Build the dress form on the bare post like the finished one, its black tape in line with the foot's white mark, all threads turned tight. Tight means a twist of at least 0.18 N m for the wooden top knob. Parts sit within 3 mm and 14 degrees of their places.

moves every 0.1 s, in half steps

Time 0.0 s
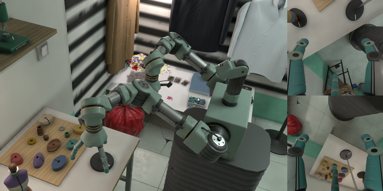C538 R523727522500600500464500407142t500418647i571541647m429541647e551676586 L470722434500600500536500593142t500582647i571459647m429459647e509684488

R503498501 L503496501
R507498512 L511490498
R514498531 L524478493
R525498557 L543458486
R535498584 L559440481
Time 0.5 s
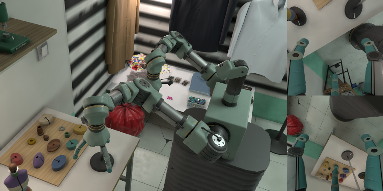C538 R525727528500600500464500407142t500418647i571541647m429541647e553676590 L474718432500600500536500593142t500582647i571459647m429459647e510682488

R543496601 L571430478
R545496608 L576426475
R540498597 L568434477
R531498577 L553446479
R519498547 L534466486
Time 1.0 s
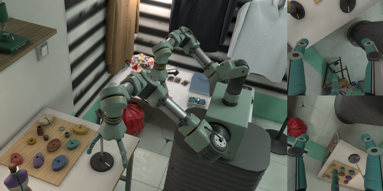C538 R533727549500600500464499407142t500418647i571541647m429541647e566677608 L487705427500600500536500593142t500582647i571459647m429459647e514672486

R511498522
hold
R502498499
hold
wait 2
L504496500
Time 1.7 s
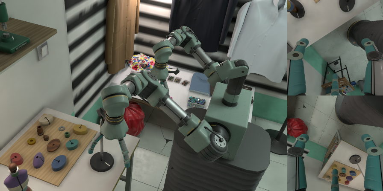C538 R533727551500600500464500407142t500418647i571541647m429541647e568677610 L488704427500600500536500593142t500582647i571459647m429459647e515671486

R504496500 L506496499
hold
hold
R503496498
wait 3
B501501495
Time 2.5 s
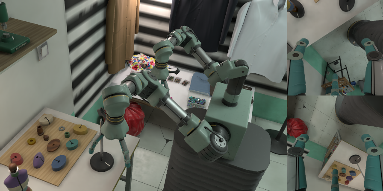C538 R534727550500600500464500407142t500418647i571541647m429541647e568677610 L489703427500600500536500593142t500582647i571459647m429459647e515671486

B502502487
B503504478
B504505471
B505506463
B506507455
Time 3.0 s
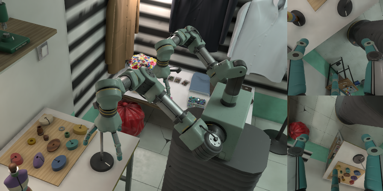C538 R536727555500600500458500409142t500418647i571541647m429541647e576677613 L482703435500600500542500591142t500582647i571459647m429459647e512671493

B507509447
B508510440
B509510435
B510511430
B511512425
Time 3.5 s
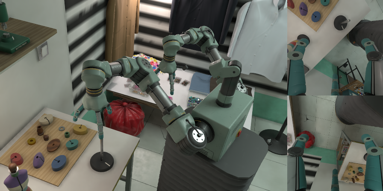C538 R545727567500600500439500420142t500418647i571541647m429541647e598677615 L467703461500600500561500579142t500582647i571459647m429459647e508671513

B512512421
R502498499 B512513419
B512513417
B512513415
B512513415
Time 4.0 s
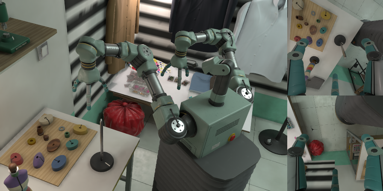C538 R563727582500600500417500444142t500418647i571541647m429541647e626677611 L455703507500600500583500555142t500582647i571459647m429459647e510671540

B512514416
B512513418
B512512420
B511512423
B510512427
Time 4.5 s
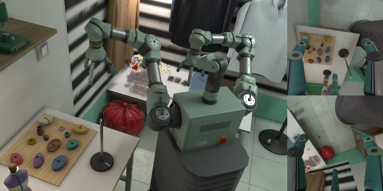C538 R581727589500600500405500469142t500418647i571541647m429541647e652677599 L457703547500600500595500531142t500582647i571459647m429459647e520671566

B509511433
B509510439
B508509445
B507508451
B505507458
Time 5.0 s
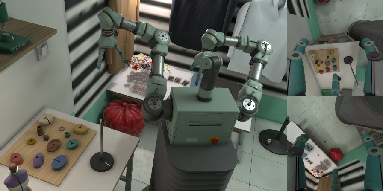C538 R598727592500600500400500493142t500418647i571541647m429541647e668677585 L467703581500600500600500506142t500582647i571459647m429459647e532671582

B504505466
B503504475
B503503483
hold
hold
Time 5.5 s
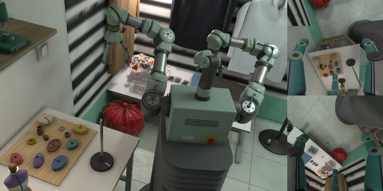C538 R605727591500600500400500502142t500418647i571541647m429541647e673677579 L473703591500600500600500498142t500582647i571459647m429459647e537671587

hold
hold
hold
hold
hold
R501502497 L501502497
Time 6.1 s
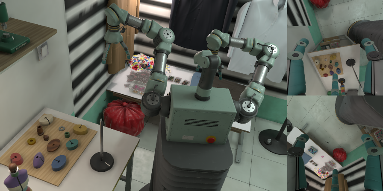C538 R604727591500600500400500502142t500418647i571541647m429541647e673677579 L473703591500600500600500498142t500582647i571459647m429459647e537671587

R501514497e498518501 L501514497e500518500
R501530497e498536501 L501530497e500534500
R501548497e498552501 L501548497e501552502
R499558498e500560504 L501558497e500560504
R499560498e500560504 L501560497e501562506
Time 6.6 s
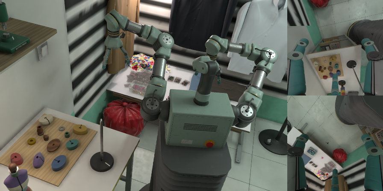C538 R604736591500600500400500502142t500418647i571541647m429541647e673685579 L473713591500600500600500498142t500582647i571459647m429459647e537678587

R501554497e499556503 L501554497e500556504
R501548497e500552500 L501548497e501552502
R501546497e500550500 L501544497e500550500
R501548497e498552501 L501546497e500550500
R501548497e498552501 L499546498e500550500
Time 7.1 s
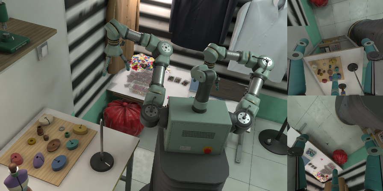C538 R604747591500600500400500502142t500418647i571541647m429541647e673696580 L473724591500600500600500498142t500582647i571459647m429459647e537690588

R501548497e498552501 L499548498e500550500
R501546497e498552501 L501546497e500550500
R501538497e499546498 L500540496e499546498
R499526498e498536497 L500526496e500534496
hold
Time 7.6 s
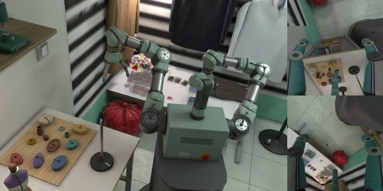C538 R605756591500600500400500502142t500418647i571541647m429541647e673706579 L473733591500600500600500498142t500582647i571459647m429459647e537700587

L501502497
hold
hold
hold
hold
R501498497 L484506486500502500500t500492500i493504500m507504500
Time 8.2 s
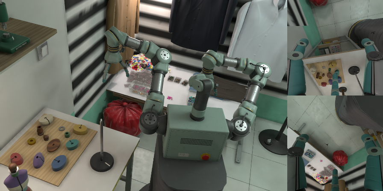C538 R604756591500600500400500502142t500418647i571541647m429541647e673707579 L473733591500600500600500498142t500582647i571459647m429459647e537701587

L465514470500504500500t500488500i489506500m511506500
R501498497 L438526451500506500500t500489500i490506500m510506500
L419534437500508500500t500491500i491505500m509505500
L409540427500508500500t500494500i490506500m510506500
L405542424500510500500t500495500i490506500m510506500
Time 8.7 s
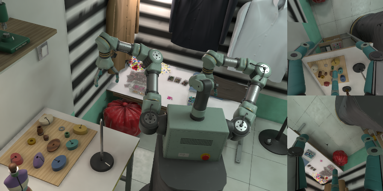C538 R605756591500600500400500502142t500418647i571541647m429541647e673707579 L462738583500600500600500494119t500568647i558466647m442466647e524705590

L405542424500510500500t500495500i491505500m509505500
L406542426500510500500t500493500i490506500m510506500
L408542425501510502500t500492500i490506500m510506500
L408540425501510502500t500492500i490506500m510506500
L407540423499510503500t500492500i490506500m510506500e391544479
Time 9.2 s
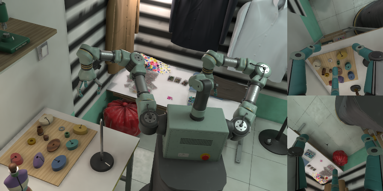C538 R604756591500600500400500502142t500418647i571541647m429541647e673707579 L439749566500600500599500486086t500556647i542476647m458476647e500713590

L408540425498510501500t500492500i496502500m504502500e391540471
L408540425500510500500t500491500i495503500m505503500e394542464
L408540425500508500500t500490500e399536456
L408540425501508502500t500497499i495503499m505503499
L408540425501510502500t500486497i480511494m520511494
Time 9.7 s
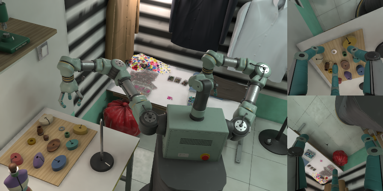C538 R604756591500600500400500502142t500418647i571541647m429541647e673707579 L418758550501600500598499479066t500544647i534480647m466480647e476720581

L408540425501510502500t500497500i498501500m502501500
L408540425501510502500t500487497i488507496m512507496
L408540425499510503500t500502501i510495502m490495502
L409540427499510503500
L408540425501510502500
